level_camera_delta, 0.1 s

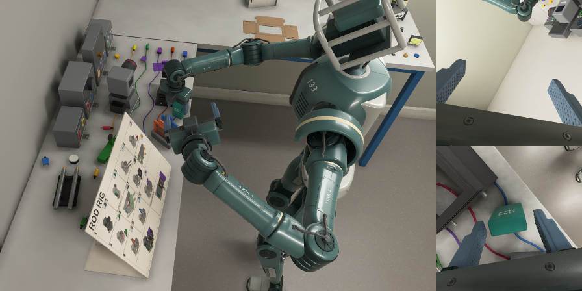R -41 1171 1137, 7 99 12, 86 0 -51, 63. L 8 768 726, -11 24 96, -94 28 -18, 110. Base. Camera 1226, 8 77 63, 100 -10 0

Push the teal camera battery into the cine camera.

R500500500500500500467
